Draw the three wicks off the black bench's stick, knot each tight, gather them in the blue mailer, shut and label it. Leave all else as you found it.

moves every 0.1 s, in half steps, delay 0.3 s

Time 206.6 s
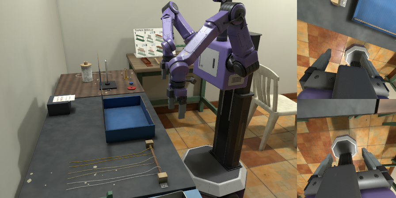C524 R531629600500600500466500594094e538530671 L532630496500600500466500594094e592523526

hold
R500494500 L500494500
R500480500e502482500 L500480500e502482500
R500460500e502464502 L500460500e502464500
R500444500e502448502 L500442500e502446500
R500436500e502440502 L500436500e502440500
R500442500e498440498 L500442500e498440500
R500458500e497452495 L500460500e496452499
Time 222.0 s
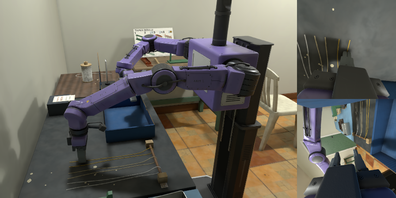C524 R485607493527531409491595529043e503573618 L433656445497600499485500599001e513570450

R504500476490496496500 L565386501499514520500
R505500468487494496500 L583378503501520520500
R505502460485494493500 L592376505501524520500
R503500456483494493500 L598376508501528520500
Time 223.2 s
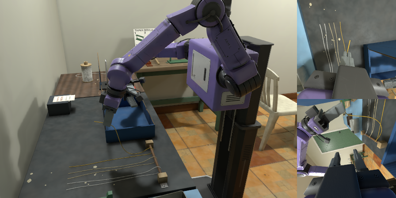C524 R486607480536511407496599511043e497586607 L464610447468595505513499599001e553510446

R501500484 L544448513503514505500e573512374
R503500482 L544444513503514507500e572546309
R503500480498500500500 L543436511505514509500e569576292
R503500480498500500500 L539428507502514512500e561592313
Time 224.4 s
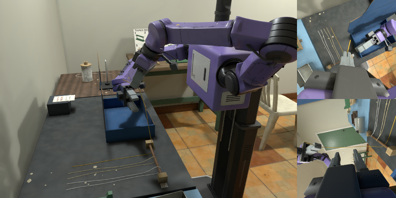C524 R488607470537505407498600505043e495590598 L490574454456587520540499592001e584534394

R521500422 L553378521508532513500e488530484
R529500395 L531382511510534514500e477518492
R541500389 L502386502510534512500e462504500
R549500401 L472392495512532512500e450494506
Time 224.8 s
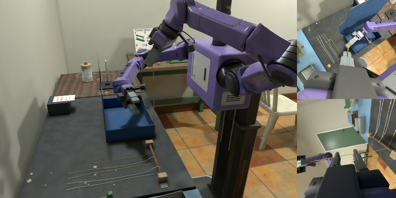C524 R489607464537505407498600505043e493591592 L502555458451582530553500585001e586542389

R559500427 L439398488512528512500e441480515
R566500456 L412402483513524510500
R572500479 L390406478511520510500
R574498494 L376408476511516510500
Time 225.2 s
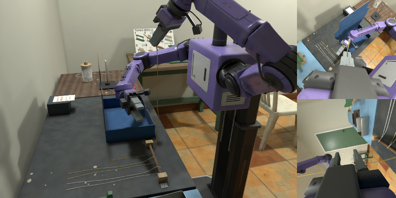C524 R495607448538505408498600505043e492592579 L503538458452577542566500575001e580542390

R575500500 L370408475511514510500
R575500500 L369410472511514510500
R575498500 L373414473511514510500
R571494502 L379424474511514510500
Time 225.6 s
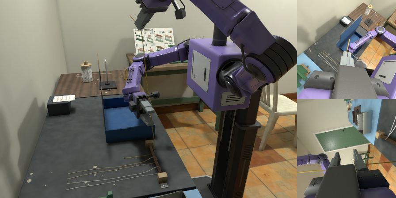C524 R505607444537505407498600505043e492593578 L488523454453572551573499568001e569535396

R560484504 L400456477507514509500
R544468505 L432502483501514504500
R523450508 L469556489496514501500
R507434507 L503602492492514497500
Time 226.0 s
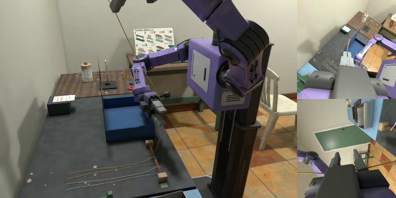C524 R516607444537505407498600505043e492593578 L469510450455567558578499562001e554528408

R496426510 L528632492489514494500
R492422511 L539648494487514492500e543566426
R490426513 L550652492487516492500
R490436513 L557650489486516490500
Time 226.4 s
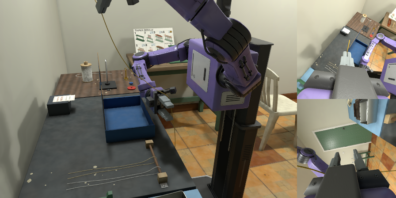C524 R520600445537505407498600505043e491587579 L464518448458568560582500557001e553533404

R491452515 L568646481486516490500
R496468513 L580640473483516491500
R498480514 L586636468483516491500
R498486514 L591632464483518491500
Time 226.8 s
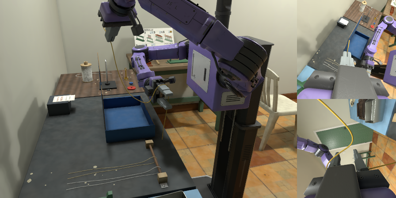C524 R518589447537505407498600505043e490579581 L471540446466574558586501550001e561543394

R498490514 L595628465483516491500
R496492512 L603618468485514491500
R498494510 L614606474487512492500
L627588480489508492500
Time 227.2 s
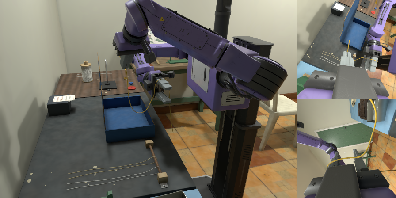C524 R518586449537505407498600505043e490577584 L483561442473580554590501543001e572553387

L636576486491504494500
L639566491491502494500
R500498500 L626556498
L602544511
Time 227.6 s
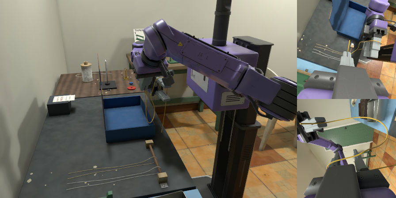C524 R517585450537505407498600505043e490576585 L500577438479584550593501538001e586565382

L567528525496500497500
L530512539
L505500545
L491496541
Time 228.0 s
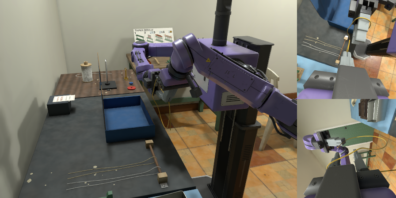C524 R518585450537505407498600505043e490576585 L518585438480586548593501538001e599578383

L491496531
hold
hold
hold
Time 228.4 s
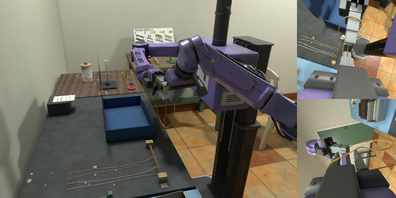C524 R517584450537505407498600505043e490576585 L520586444481586546593500538001e597575383

hold
hold
R500500502500500500460
R500500500500500500460
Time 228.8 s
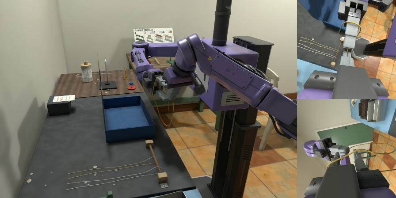C524 R518584450537505407498600505043e490576585 L520586445481586547593500538001e596575383

R500500500500500500475
hold
hold
hold
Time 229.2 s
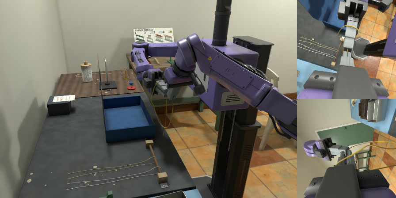C524 R518585450537505407498600505000e490576585 L520586445481586547593500538001e596575383

hold
hold
hold
L500500500500500500531
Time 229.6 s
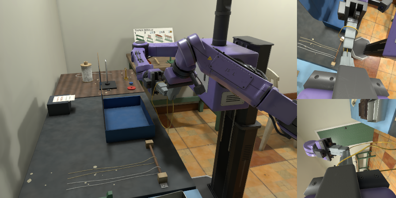C524 R517585450537505407498600505000e490576585 L520586445481586547593500538001e596575383

hold
hold
hold
hold
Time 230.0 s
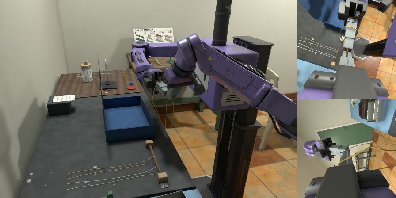C524 R517585450537505407498600505000e490576585 L520586445481586547593500538031e596575383

L501496494500502500500
L505492483502504500500
L506486466506508501500
L504484454513514504500
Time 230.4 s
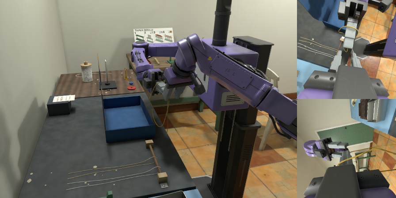C524 R517585450537505407498600505000e490576585 L520586445481586547593500538032e596575383

L497484447521522506500
L488488447529528509500
L481494454533534508500
L477504466536536506500
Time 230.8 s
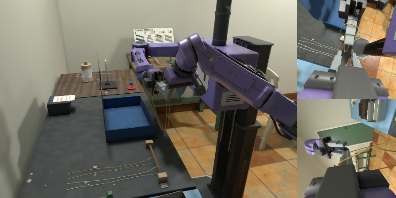C524 R517585450537505407498600505000e490576585 L520584440482584551594500534032e598577383

L475514480536536502500
L475522490536536500500
L476528498537536498500
L476532500537536496500
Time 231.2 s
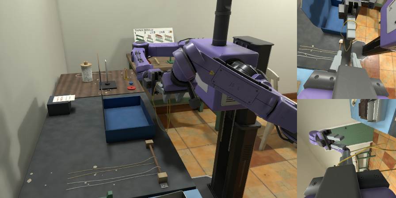C524 R517585450537505407498600505000e490576585 L518583434489574566599499517032e598578383

L475534502537536496500
L474534500539536494500
L474534500539536496500
L474534500539536496500e418470503
